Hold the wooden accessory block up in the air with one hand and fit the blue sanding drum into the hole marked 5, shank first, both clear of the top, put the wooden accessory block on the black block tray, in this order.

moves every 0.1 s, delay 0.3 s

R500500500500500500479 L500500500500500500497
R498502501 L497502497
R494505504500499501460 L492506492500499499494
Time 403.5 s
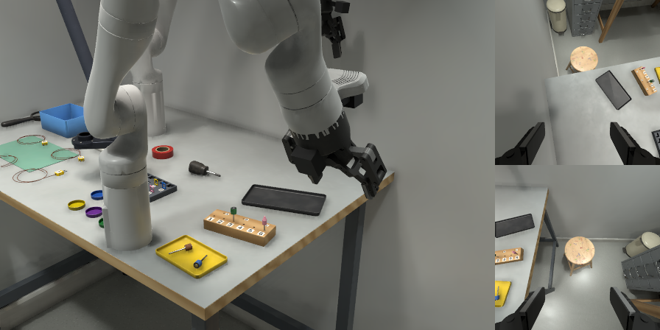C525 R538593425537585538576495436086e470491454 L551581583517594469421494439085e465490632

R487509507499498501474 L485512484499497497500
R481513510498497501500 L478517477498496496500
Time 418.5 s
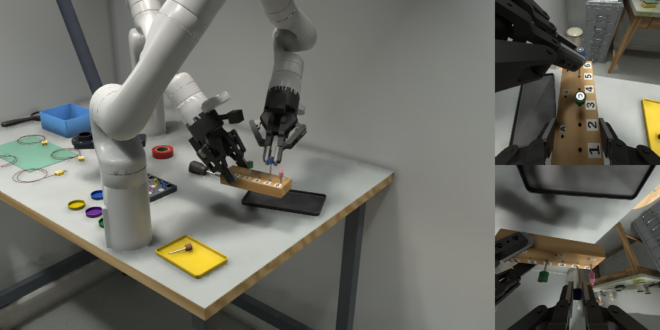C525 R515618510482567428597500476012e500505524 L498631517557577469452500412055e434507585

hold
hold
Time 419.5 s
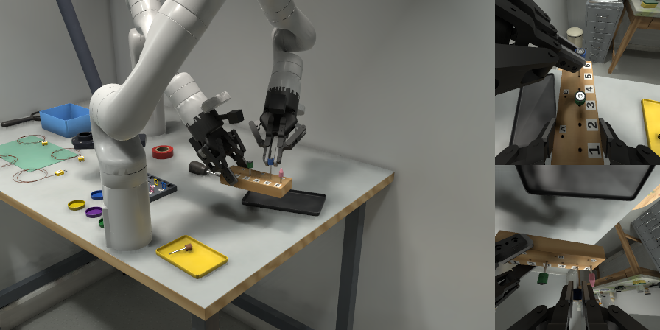C525 R515618510483568429597499476012e500505524 L498631517557577469452500412055e434507585

hold
R500502500
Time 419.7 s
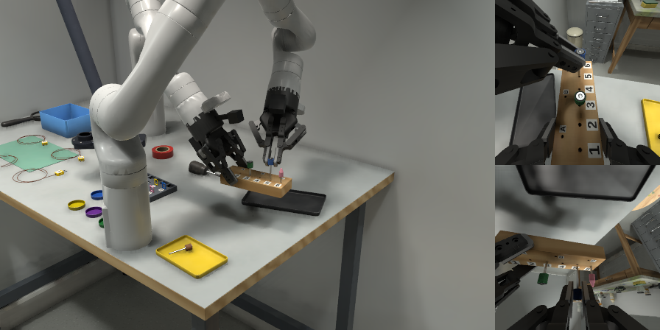C525 R515618510483568429597499476012e499505524 L498631517557577469452500412055e434507585

R500502500
R500503500
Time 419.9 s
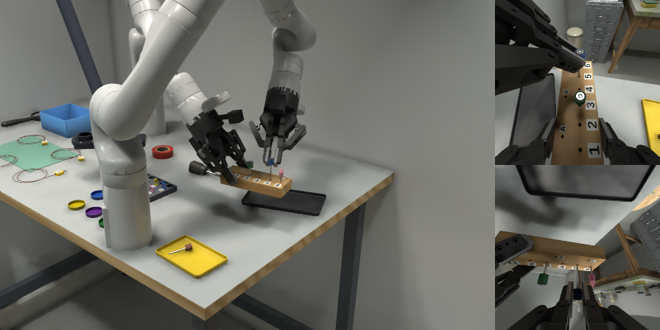C525 R515619510483568429597499476012e499505524 L498631517557577469452500412055e434507585

R500504500
R500506500
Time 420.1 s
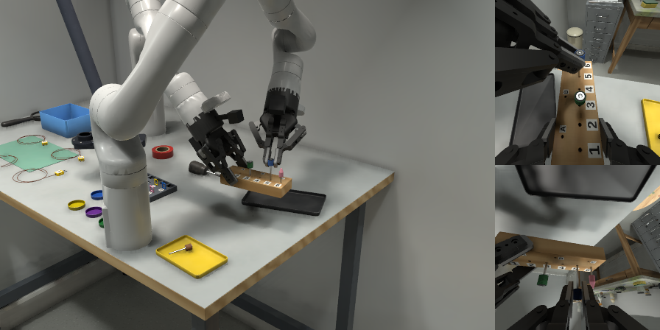C525 R515619510483568429597499476012e500505524 L498631517557577469452500412055e434507585

R500508500
R500508500 L500497500499500499500
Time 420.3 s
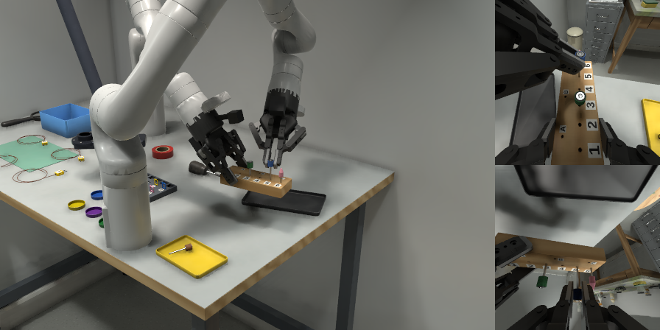C525 R515620510483568429597500476012e500506524 L498631517556577469452500412055e434507585

R500505500
R500502500 L500500500
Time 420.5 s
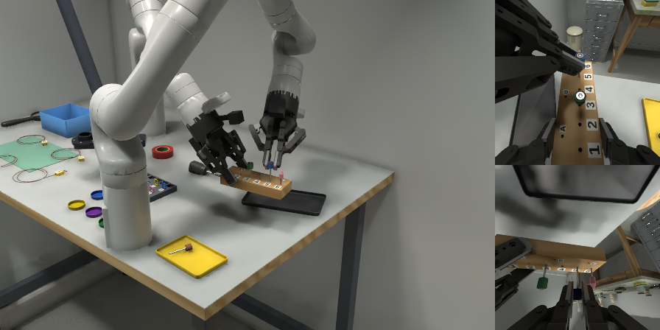C525 R515621510483568429597499476012e501506525 L498632517556577469452500412055e434507585

hold
hold
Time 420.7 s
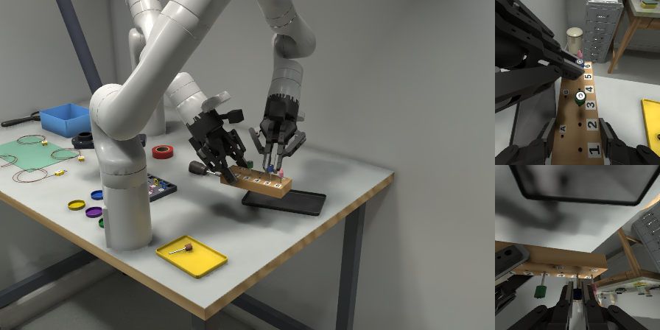C525 R515623510483568429597500476012e501507525 L498631517557576469452500412055e433507585

hold
R500500500
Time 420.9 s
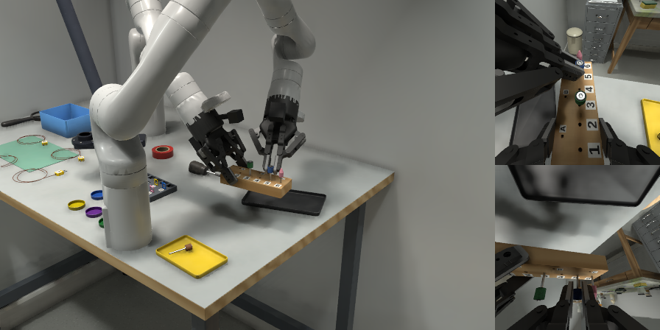C525 R515623510483568429597499476012e502507525 L498631517557576469452500412055e433507585

hold
hold
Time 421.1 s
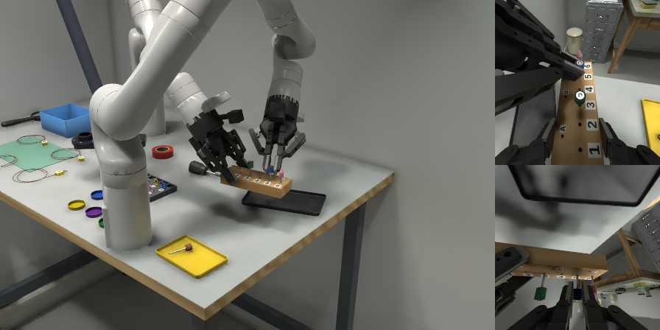C525 R515623510483568429597499476012e502507525 L498631517557576469452500412055e433507585

R500500500500500500510
R500500500500500500506
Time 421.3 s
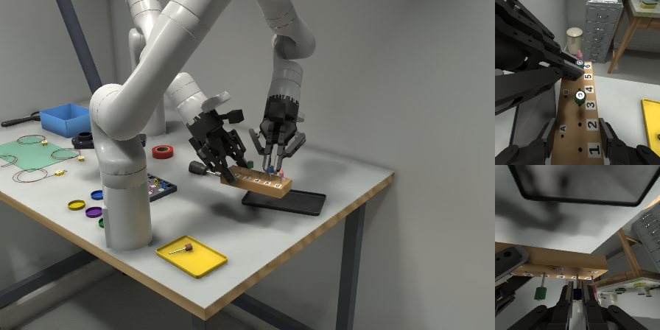C525 R515623510483568429597499476012e502507525 L498631517557576469452500412055e433507585

hold
hold
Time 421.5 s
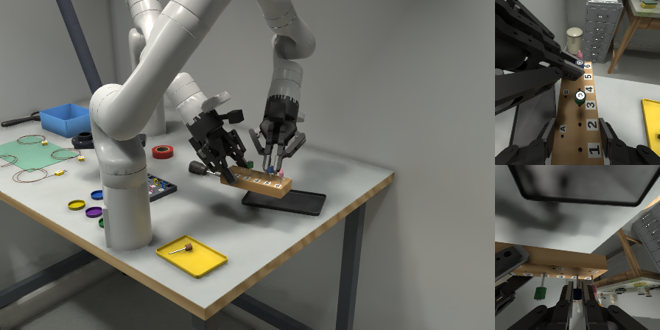C525 R515623510483568429597499476012e502507525 L498631517557576469452500412055e433507585

hold
L500499500
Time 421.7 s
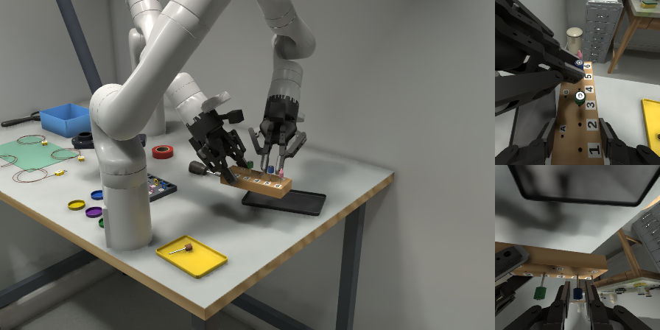C525 R515623510483568429597499476019e502507525 L498631517557576469452500412055e433507585

R500499501
R501497503
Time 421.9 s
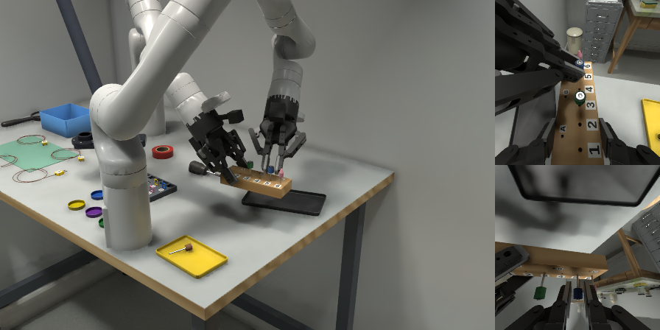C525 R515623510483568429597499476018e502507525 L498631517557576469452500412055e433507585

R503491506
R505485508
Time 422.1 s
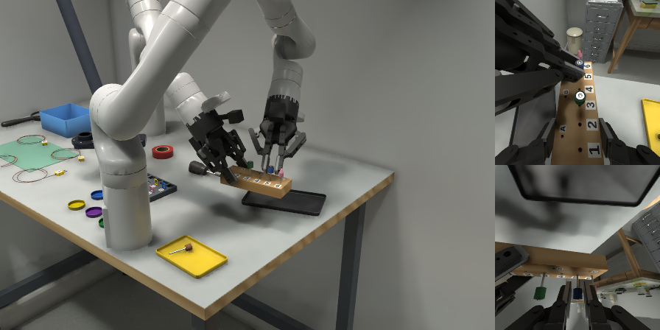C525 R515623510483568429597499476018e502507525 L498631517557576469452500412055e433507585

R510478507 L502500502
R515471502 L505503506500499500500
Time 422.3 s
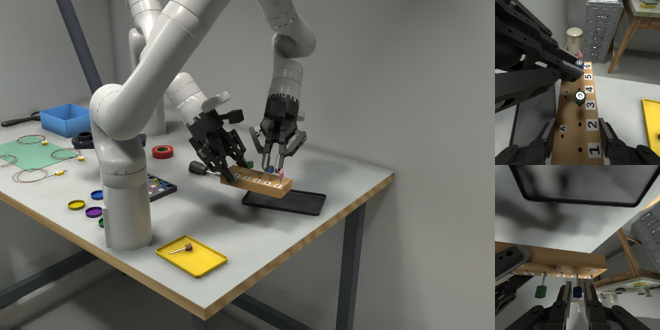C525 R516622511483568429597499476018e502507526 L498631517557576469452500412055e433507585

R518466497 L511506512500496500500
R519466495 L517510519499494500500
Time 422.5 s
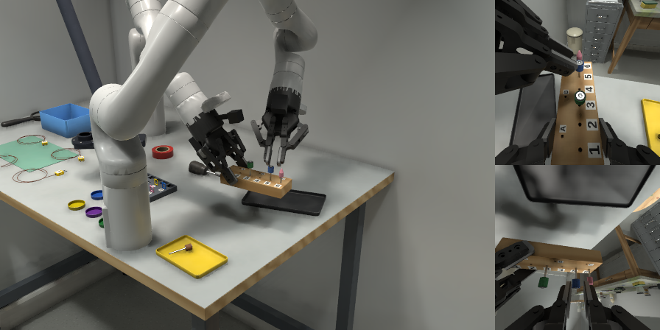C525 R517618513483568429597500476018e500506525 L498631517557576469452500412055e433507585

R516471496 L521512523499494500500
R511480497 L522514525500493499500
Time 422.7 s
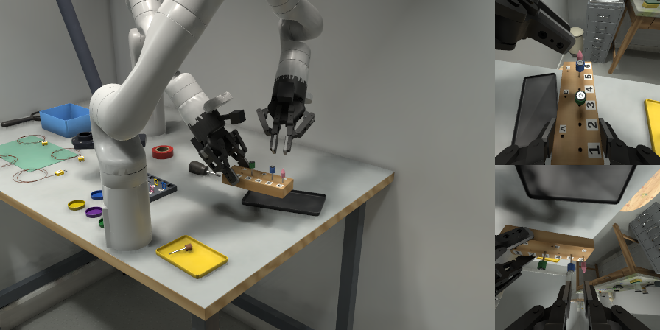C525 R521611513483569429597499476018e499504524 L499632519557577470453500412055e433507585

R507489497 L522514524500493499500
R503496498 L521515524500493499500
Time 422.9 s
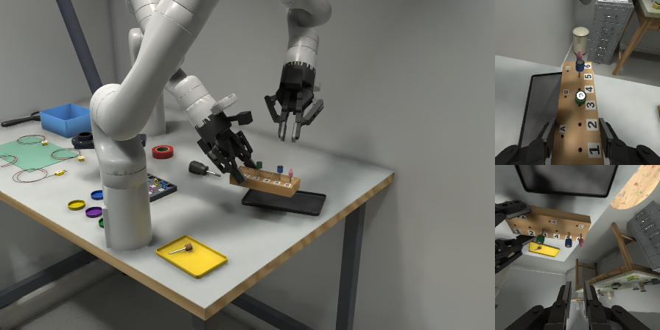C525 R524605512483569429597499476018e497502521 L503634523558576472457499410055e433508583

L517517519500495499500e501514486
L508518510500497499500e506513489
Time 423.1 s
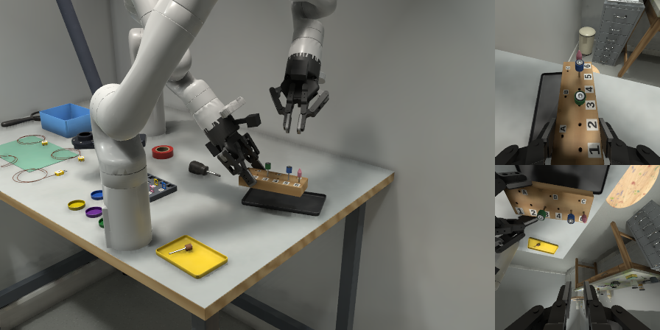C525 R527600511483569429597500476018e497501520 L509638529560576475463499407055e432510581

L504519505e509513490
L502517501
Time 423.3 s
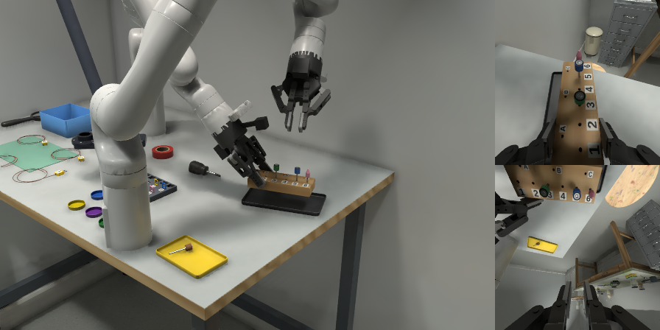C525 R527599511483569429597500476018e497501519 L514642535561576478467500405055e432513578

L501514500
L499508499
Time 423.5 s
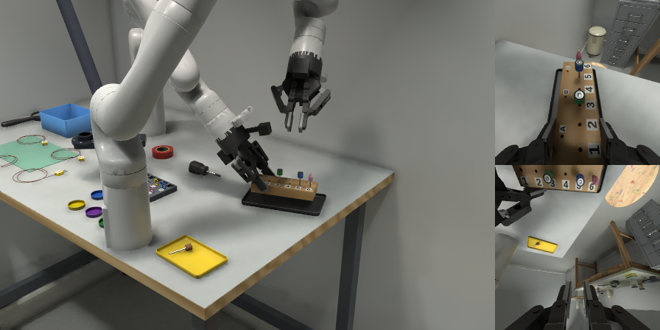C525 R527599511483568429597499476018e497501519 L515645536562576480469500405055e433516575

L500504500
hold
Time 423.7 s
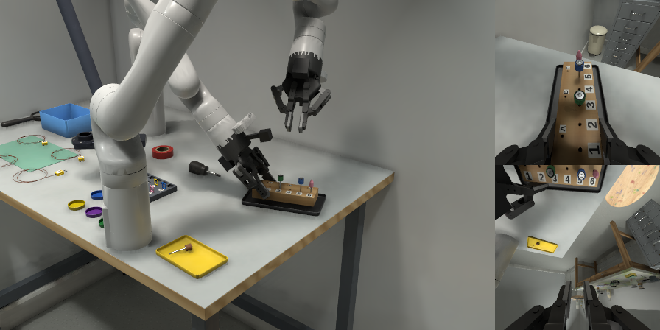C525 R527599511483568429597499476018e497501520 L515650537562576480469500405055e435519573

hold
L500500500
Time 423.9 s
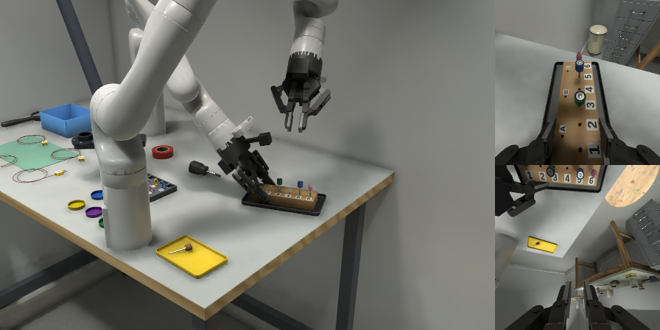C525 R527599511483568429597499476018e497501520 L515651536562576480469500405055e437520572

hold
hold
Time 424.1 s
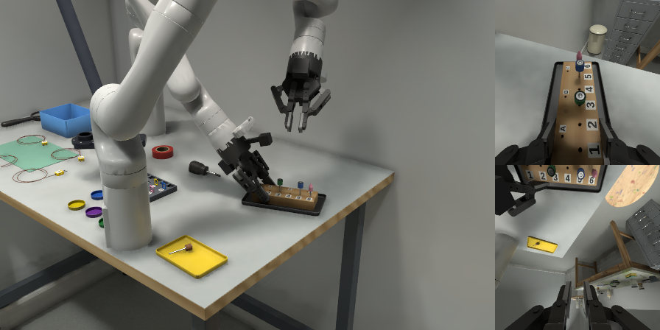C525 R527599511483568429597499476018e497501520 L515652536562576480469500405055e437520572

L500500500500500500511
hold
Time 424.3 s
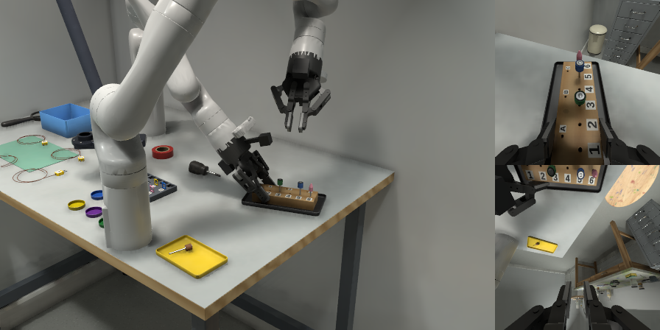C525 R527599511483568429597499476018e497501520 L515652536562576480469500405055e437520572

hold
hold
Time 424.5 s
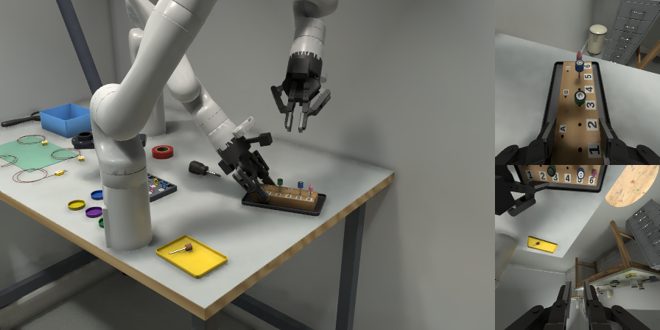C525 R527599511483568429597499476018e497501520 L515652536562576480469500405055e437520572

L499500500
L497497501
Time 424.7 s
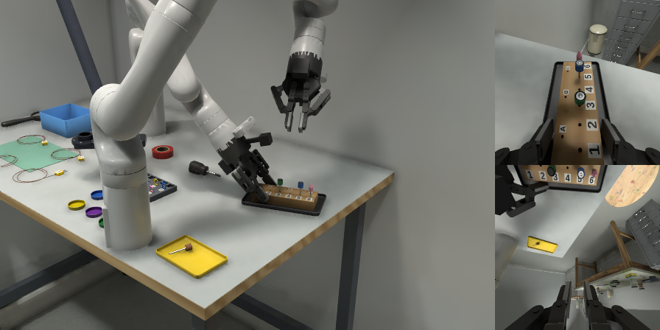C525 R527599511483568429597499476018e497501520 L515652536562576480469500405067e437520572

L494492502500500500507
L490484503
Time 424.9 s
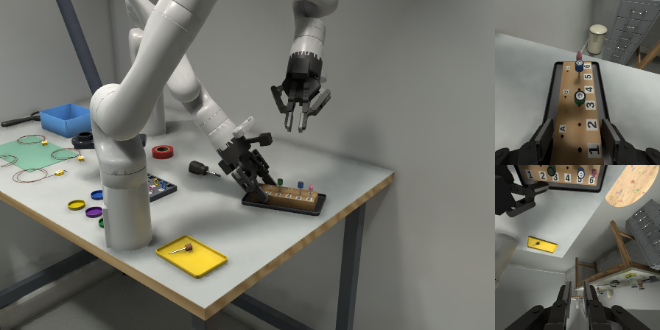C525 R527599511483568429597499476018e497501520 L515652536562576480469500405067e437520572

L485479504500500500508e480483512
L484475505e480480516
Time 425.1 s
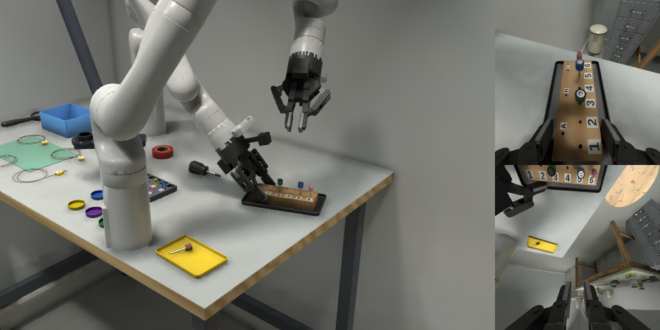C525 R527599511483568429597499476018e497501520 L514651537562576480469500405070e437520573

L484474505500500500503
L485473506
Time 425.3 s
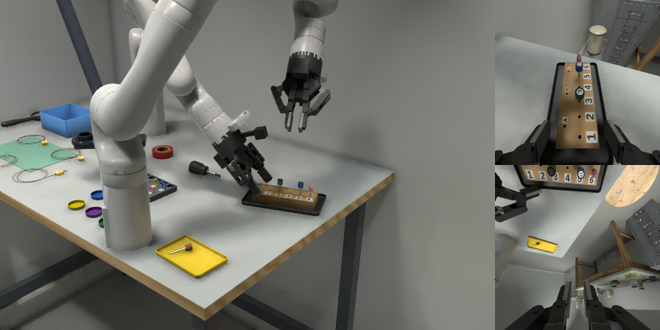C525 R527599511483568429597499476018e497501520 L512647538562576480469500405077e435517575

L485476505
L489483504
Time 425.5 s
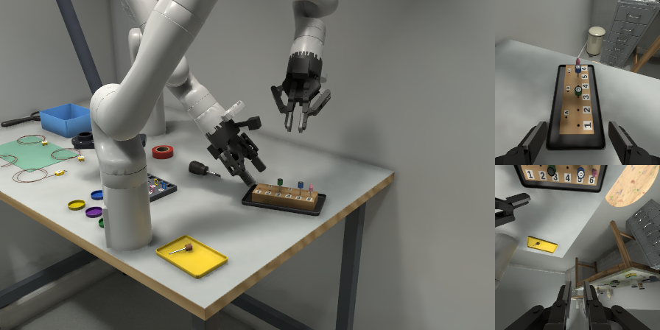C525 R527599511483568429597499476018e497501520 L508641539562576479469500405085e430513578

L494490503
L498495501
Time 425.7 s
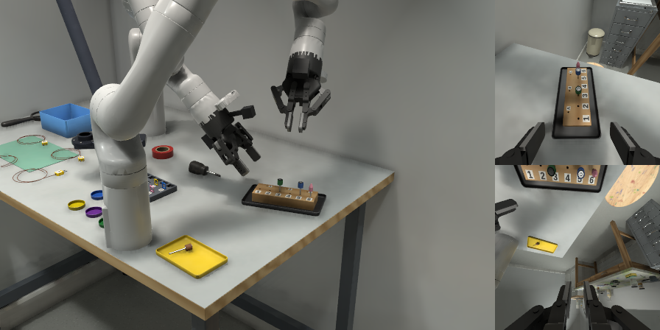C525 R527599511483568429597499476018e497501520 L504635540562576479469499405085e428507584

hold
hold
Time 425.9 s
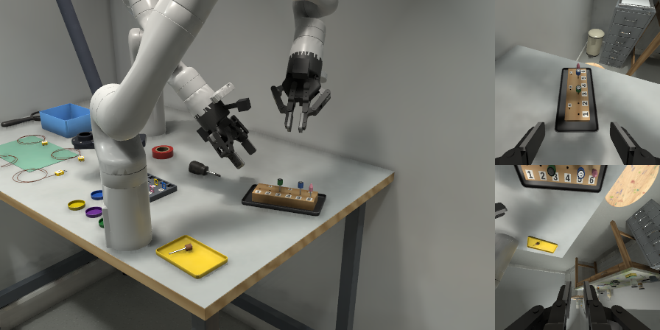C525 R527599511483568429597499476018e497501520 L502631541562576479469500405085e428503588

hold
hold
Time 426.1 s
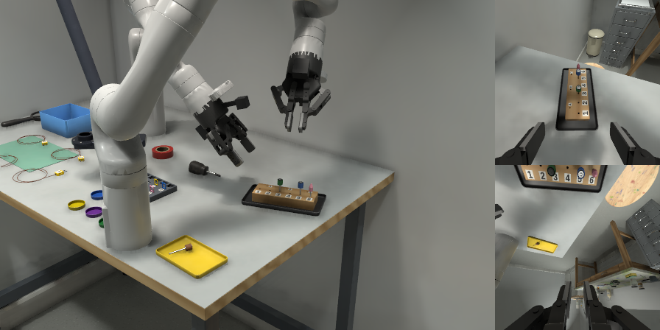C525 R527599511483568429597499476018e497501520 L502631541562576479469500405085e428502589

hold
hold
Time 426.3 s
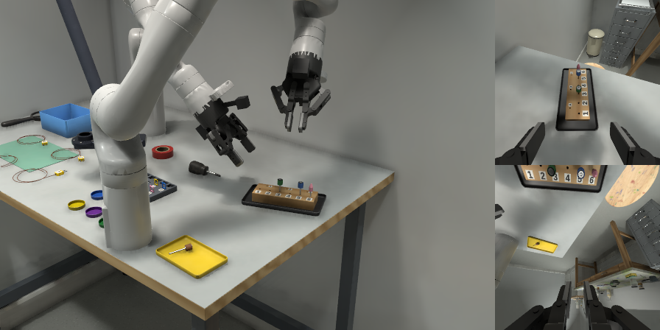C525 R527599511483568429597499476018e497501520 L502631541562576479469500405085e428502589

hold
hold
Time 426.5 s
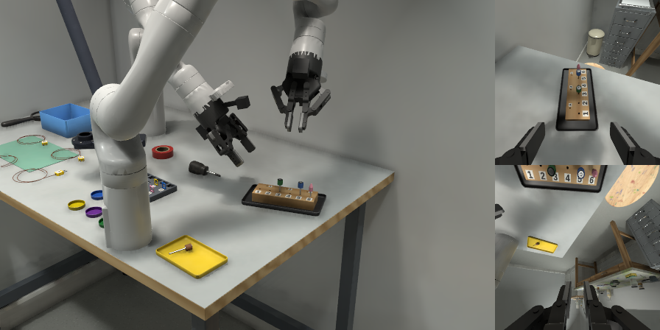C525 R527599511483568429597499476018e497501520 L502631541562576480469500405085e428502589

hold
hold
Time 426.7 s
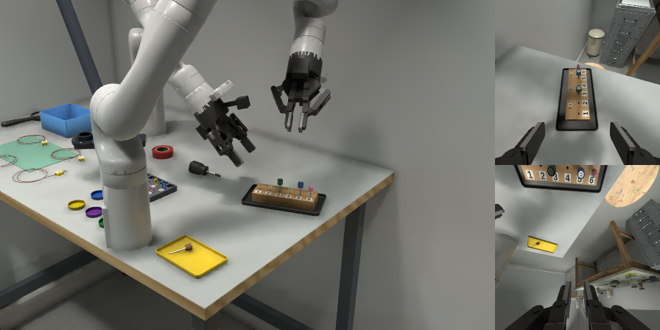C525 R527599511483568429597499476018e497501520 L502631541562576480469500405085e428502589

hold
hold
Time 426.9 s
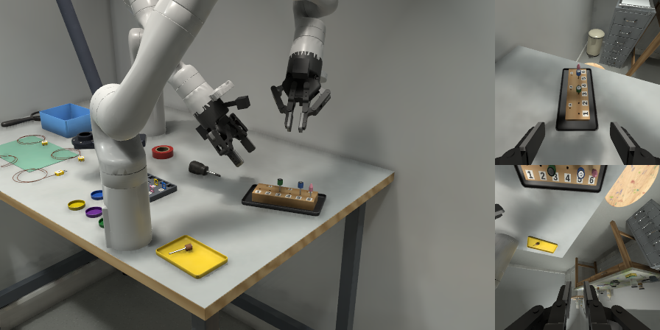C525 R527599511483568429597499476018e497501520 L502631541562576480469500405085e428502589

done
